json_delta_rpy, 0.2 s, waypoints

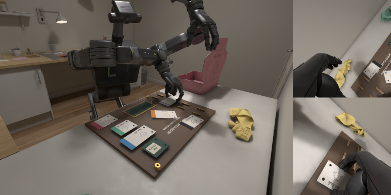R 444 192 795, 1 -1 -100, 93 36 1, 51, tips 15 14 124, 23 80 125, 6 80 125, -10 40 66, -21 39 59. L 542 209 1067, 0 0 -100, -100 0 0, 96, tips 15 12 123, 21 -106 124, 4 -106 125, -13 -107 122, -28 -104 102. Camera 1016 -289 1121, -79 44 -42, 47 88 4

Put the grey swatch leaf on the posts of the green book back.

{"right": {"position": {"x": 0.1, "y": 0.5, "z": -2.9}, "rotation": {"roll": 0.0, "pitch": 0.0, "yaw": 0.1}, "thumb": {"thumb_x": 0.0, "thumb_y": 0.6, "thumb_z": 0.0}, "index": {"index_x": 0.0, "index_y": 0.2, "index_z": 0.0}, "middle": {"middle_x": 0.5, "middle_y": -0.2, "middle_z": 0.4}, "ring": {"ring_x": 0.0, "ring_y": 0.1, "ring_z": -0.1}, "little": {"little_x": 0.3, "little_y": 0.0, "little_z": 0.0}}, "left": {"position": {"x": -0.1, "y": -0.1, "z": 0.0}}}
